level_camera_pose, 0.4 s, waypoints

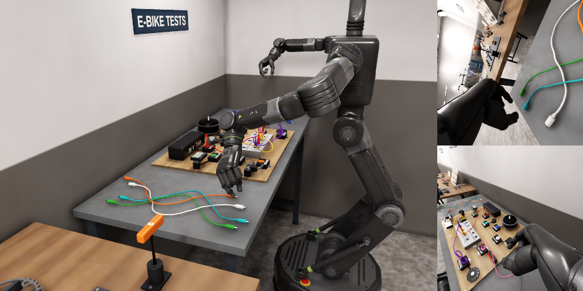R 272 306 1920, 9 82 -57, -99 0 -15, 11, tips 15 29 124, 15 65 125, 6 43 74, -10 40 66, -22 39 60. L 43 506 940, 37 89 -26, 57 0 82, 11, tips 15 -29 125, 15 -66 126, 6 -44 74, -10 -40 66, -21 -39 60. Base. Camera 1421, -1 35 94, 100 2 0
R568576730509582443401500485011t500500500i500500500m500500500r500500500l500500500 L511627485537589474557500582011t500500500i500500500m500500500r500500500l500500500 B500500500

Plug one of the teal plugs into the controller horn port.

R568577730509582443401500485010 L513637476553582478538500593011
